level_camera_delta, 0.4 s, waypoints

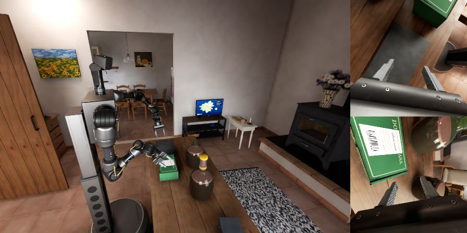R -56 754 927, 64 75 19, 71 -67 22, 60. L -156 778 1389, 19 92 -35, -88 0 -47, 75. Base. Camera 930, 0 37 93, 100 0 0

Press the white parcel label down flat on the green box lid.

done
